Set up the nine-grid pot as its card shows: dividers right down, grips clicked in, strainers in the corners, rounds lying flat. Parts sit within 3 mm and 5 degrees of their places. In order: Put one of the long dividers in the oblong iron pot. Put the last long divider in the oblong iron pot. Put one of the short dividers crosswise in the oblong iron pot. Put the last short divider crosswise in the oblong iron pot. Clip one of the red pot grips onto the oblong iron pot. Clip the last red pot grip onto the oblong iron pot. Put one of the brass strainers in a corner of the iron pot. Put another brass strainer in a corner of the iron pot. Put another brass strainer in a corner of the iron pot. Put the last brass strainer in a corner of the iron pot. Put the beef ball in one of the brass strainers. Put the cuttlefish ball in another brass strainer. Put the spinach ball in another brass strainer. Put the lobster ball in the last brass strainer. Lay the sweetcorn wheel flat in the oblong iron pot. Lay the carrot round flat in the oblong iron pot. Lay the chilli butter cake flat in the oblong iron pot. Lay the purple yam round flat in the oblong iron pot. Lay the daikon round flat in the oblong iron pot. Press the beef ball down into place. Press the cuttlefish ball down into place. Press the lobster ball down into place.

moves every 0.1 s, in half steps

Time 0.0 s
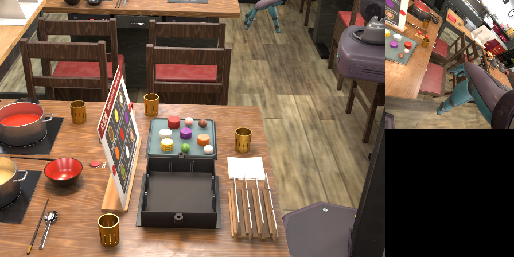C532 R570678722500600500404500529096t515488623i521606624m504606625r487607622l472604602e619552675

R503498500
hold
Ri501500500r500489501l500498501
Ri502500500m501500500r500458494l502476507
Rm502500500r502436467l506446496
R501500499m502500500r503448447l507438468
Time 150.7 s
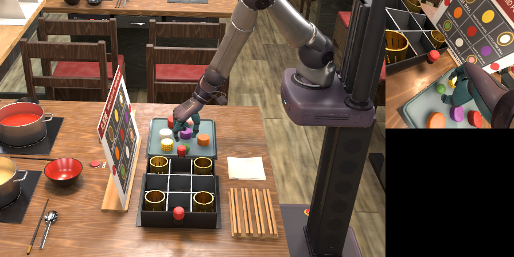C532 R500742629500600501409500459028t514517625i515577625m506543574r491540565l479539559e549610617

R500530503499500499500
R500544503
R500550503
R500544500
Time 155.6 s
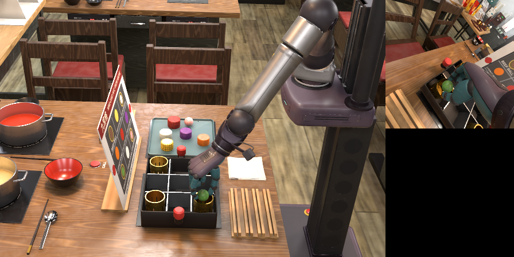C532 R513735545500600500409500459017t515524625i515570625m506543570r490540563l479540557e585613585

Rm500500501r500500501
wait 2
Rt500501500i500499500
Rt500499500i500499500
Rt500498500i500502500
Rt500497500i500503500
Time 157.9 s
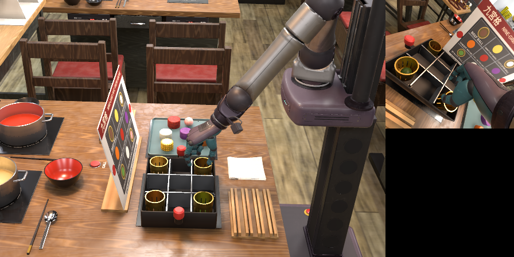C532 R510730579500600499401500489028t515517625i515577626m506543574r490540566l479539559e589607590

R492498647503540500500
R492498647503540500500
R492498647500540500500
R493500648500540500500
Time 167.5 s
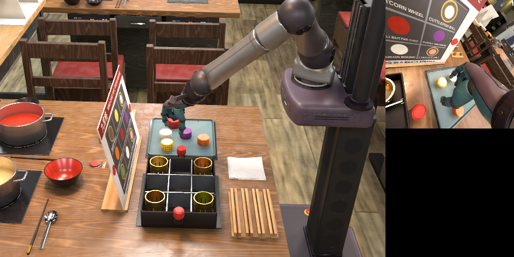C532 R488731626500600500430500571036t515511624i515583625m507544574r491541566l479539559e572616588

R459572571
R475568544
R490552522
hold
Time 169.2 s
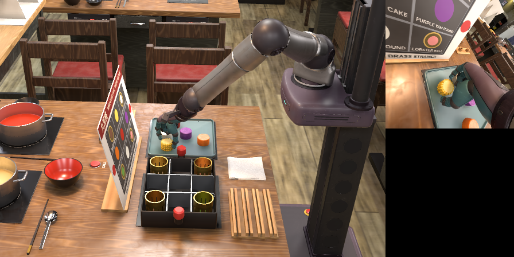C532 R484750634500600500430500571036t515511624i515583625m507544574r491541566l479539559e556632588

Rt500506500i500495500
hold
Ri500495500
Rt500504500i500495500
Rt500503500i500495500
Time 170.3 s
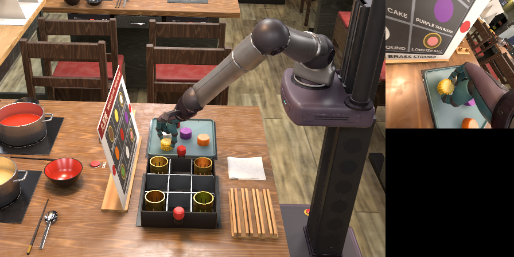C532 R484749634500600500430500571026t515518625i515574626m507544571r491541563l479539557e556631588

R501428489
R500406473t500504499
R497400446500502500500e558434507
R494406422500504500500e561448496
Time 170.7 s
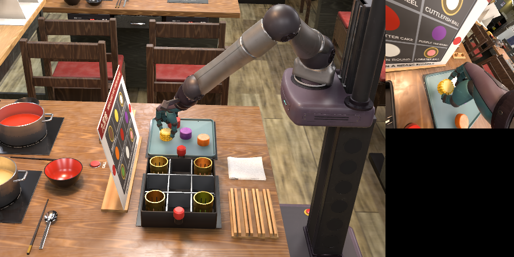C532 R483737630500600500430500572026t515518624i515574626m507544570r490540562l478540556e563622589

R492426398500508500500e558474481
R491444382500512500500e550500469
R490466372500512500500e540520461
R490480366500512500500e529534461
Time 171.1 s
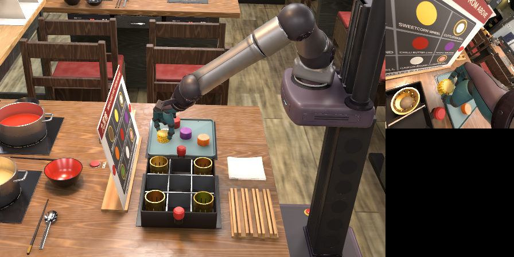C532 R482726609500600500435500576026t515518624i515574626m507544570r490540562l478540556e571620586

R491490364500512500500e521542460
R491498364499512499500e511550461
R491502364499514499500e502558463
R490508366499514499500e492564467
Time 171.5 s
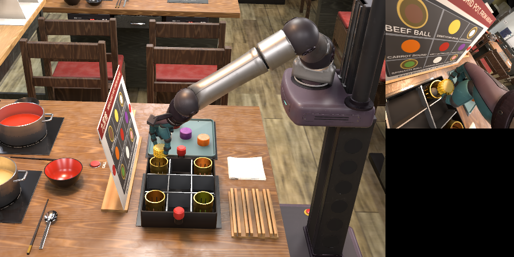C532 R480726587500600500440500580026t515518624i515574626m507544570r490540562l478540556e574627579

R490518372500512500500e487568471
R492526386
R495534416
R499534448
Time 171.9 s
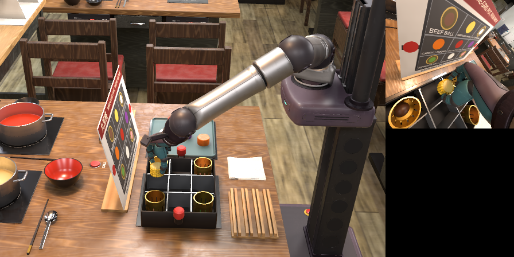C532 R479731570500600501444499583026t515518624i515574626m507544570r490540562l478540556e572638575

R500526476
hold
R501504499
hold
hold
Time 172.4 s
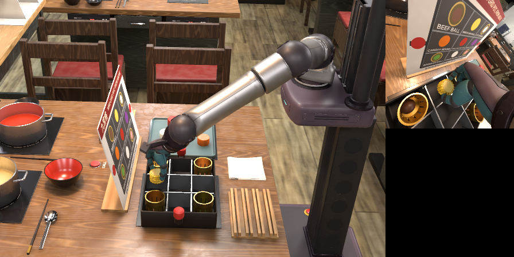C532 R479733567500600500444500583026t515518624i515574626m507544570r490540562l478540556e571641574

hold
R503514500
R503532500
R503552500
R503562500
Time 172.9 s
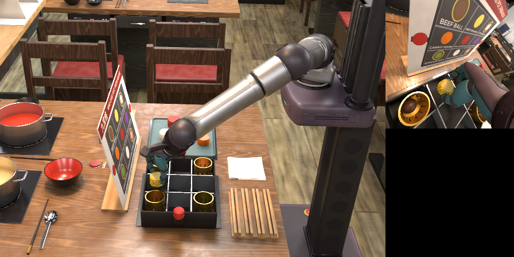C532 R479738567500600500444500583025t515518624i515574626m507544570r490540562l478540556e570644574

R501562501
R501556501
R501544501
R503534503
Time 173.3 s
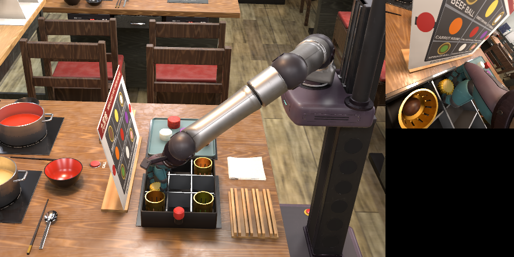C532 R479746567500600501444500583025t515518624i515574626m507544570r490540562l478540556e568650573

R503520503
hold
hold
R503498500
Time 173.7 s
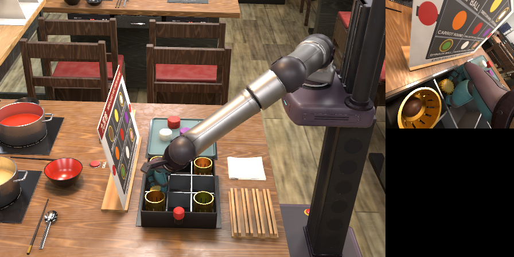C532 R479750567500600500444500583026t515518624i515574626m507544570r490540562l478540556e568652572

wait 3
Rt500503500
Rt500501500i500499500
Rt500499500i500501500
Rt500497500i500504500
Rt500496500
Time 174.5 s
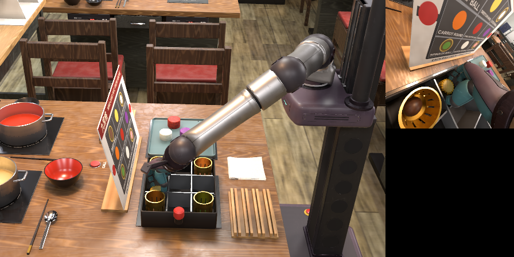C532 R479750567500600500444500583028t515517624i515577626m507544570r490540562l478540556e568652572

Rt500497500i500503500
hold
R501498501t500498500
R501496501
R501478501t501497500
R501456501
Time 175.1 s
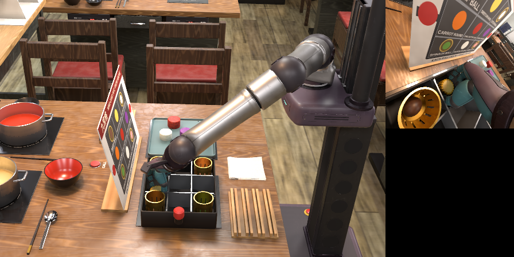C532 R479750567500600500444500583031t515515624i515579626m507544570r490540562l478540556e568651572

R503422503
R507400510t501495500i500504500m500500501r500500501l500500501
R519396536t500498500m500500503r500500502l500500502
R534412568500500500500t499499500i500503500
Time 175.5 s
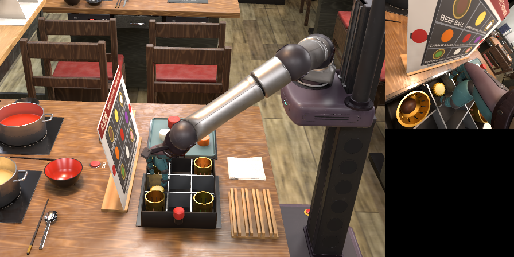C532 R479738568500600500444500583036t516511624i515581626m507544570r490540562l478540557e571641574

R550442598t499501500m500500503r500500502
R560470615r500500502l501500501
R565488624t500501500i500499500
R567496628l501500501
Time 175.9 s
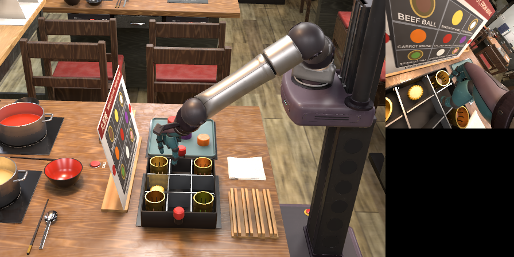C532 R487729585500600500444500583036t515512624i515582626m507544574r490540565l479539559e579628577

R568498630r500500501
R568498630500500500500
R568498630
R568498630
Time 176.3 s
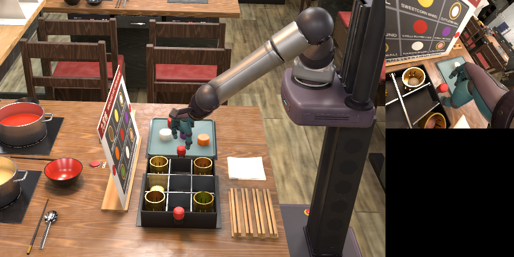C532 R498729606500600500444500583036t515512624i515582626m507544574r490540566l479539559e583619581

R568500630
R568500630500500500500
R568508627
R565518624
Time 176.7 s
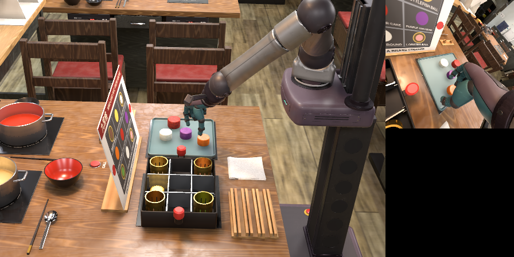C532 R508729627500600499443500582036t515512624i515582626m507544574r490540566l479539559e583613586

R556544605
R545564583
R528570553
R515562529
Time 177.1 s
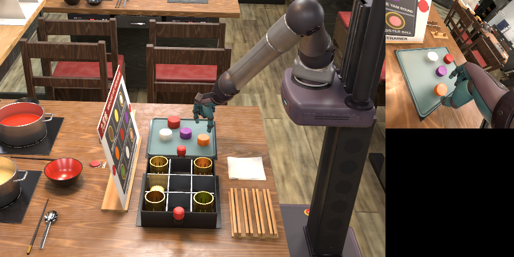C532 R515738641500600500443500582036t515512624i515582626m507544574r490540566l479539559e576617586

R506540513
hold
R503506503
hold
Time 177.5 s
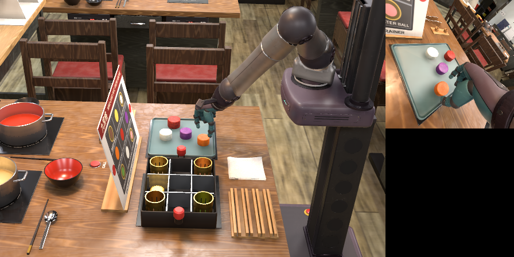C532 R516743643500600500443500582036t515512624i515582626m507544574r490540566l479539559e572621584

hold
R503510503
R503522503
R503532503
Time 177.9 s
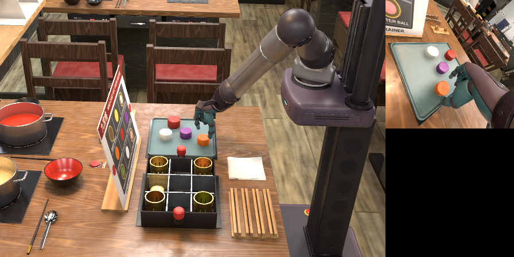C532 R516745643500600500443500582036t515512624i515582626m507544574r490540566l479539559e571623583

R501534501
R501532501
R501526501
hold
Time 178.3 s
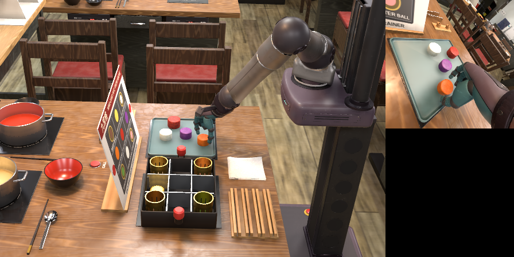C532 R516750643500600500443500582036t515512624i515582626m507544574r490540566l479539559e569628582

hold
R501502501
Rt500505500i500495499
hold
Ri500495500
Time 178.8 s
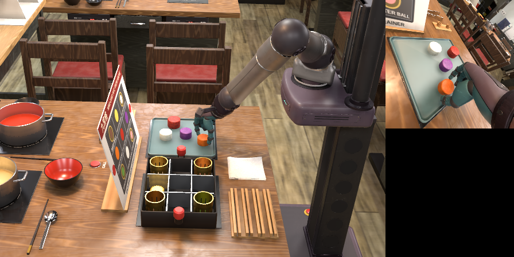C532 R516751643500600500443500582030t515515624i515578625m507544574r490540566l479539559e568629581

Rt500504500i500495500
Rt500504500
Ri500495500
Rt500499500i500499500
Rt500503500i500497500m500500499r500500499l500500499
R501494501m500500498r500500497l500500498
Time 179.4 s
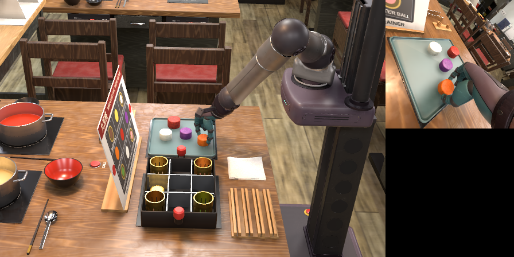C532 R516751643500600500443500582026t515518624i515573625m507544574r490540566l479539559e568629581

R501478501t500505500i500497500m500500497l500500497
R501454499i500496499m500500497r500500497
R498422486i500495499r500501498
R493400466t500504499i501495499
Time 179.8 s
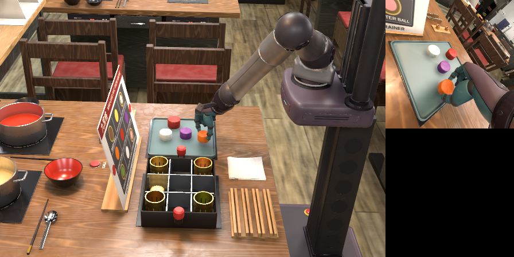C532 R516745643500600500443500582024t515519625i515573625m507544570r490540562l478539557e571623583

R488396436m500500499
R482408408
R477430384
R472452367
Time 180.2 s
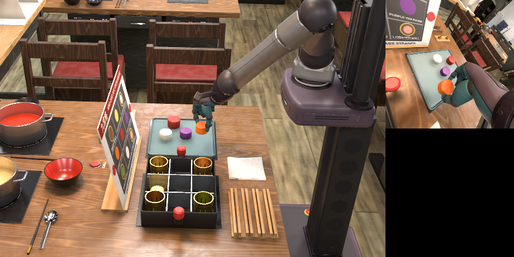C532 R513730630500600500443500582024t515519624i515573625m507544569r490541562l478539556e586613585

R471472360e546512480
R470486355e528524475
R470494355e517532471
R470498355500498500500e509540468
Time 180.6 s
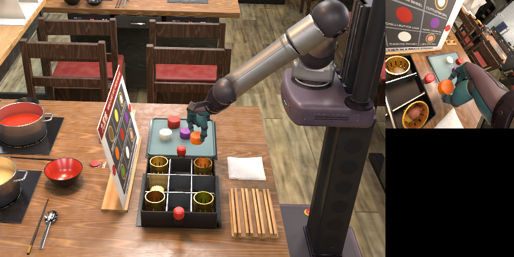C532 R508726606500600500443500583024t515519624i515573625m507544569r490541562l478539556e593616581

R471498354e502542469
R471500354
R471498354
R470500355
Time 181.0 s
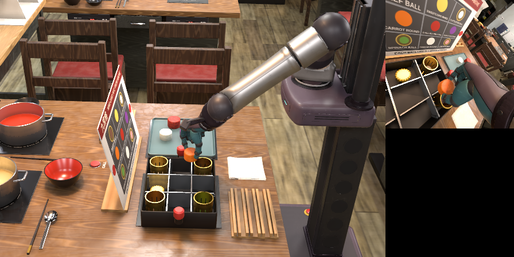C532 R503726583500600500443500582024t515519624i515573625m507544569r490541562l478539556e593623576

R470502355
R470506358
R472516364
R474524375
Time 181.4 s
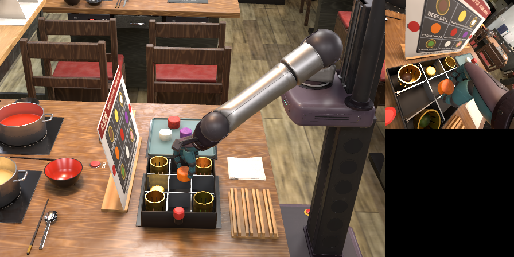C532 R499727562500600500443500582024t515519624i515573625m507544569r490541562l478539556e588633571

R483534406
R489538437
R495528470
hold
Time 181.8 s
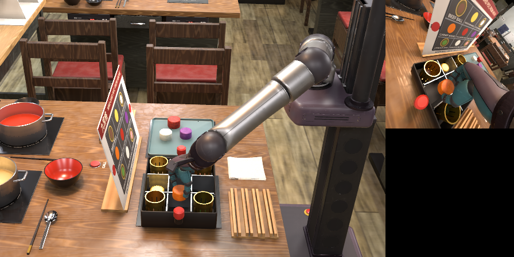C532 R496733546500600500443500582024t515519624i515573625m507544569r490541562l478539556e582644569

hold
hold
hold
R501514501
R503532500
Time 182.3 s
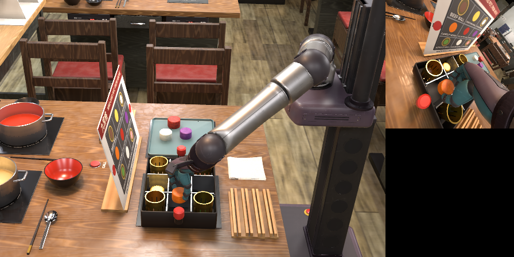C532 R496734546500600500443500582024t515519624i515573625m507544569r490541562l478539556e582645569

R503552500
R501564501t501505500l500500499
R501562501
R501556501
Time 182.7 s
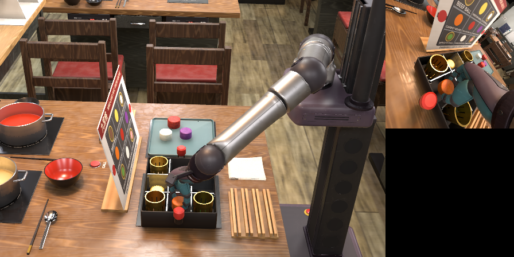C532 R496744546500600500443500582024t515519625i515573625m507544569r490541562l478539556e580651568

R501542501
R503534503
R503520503
hold
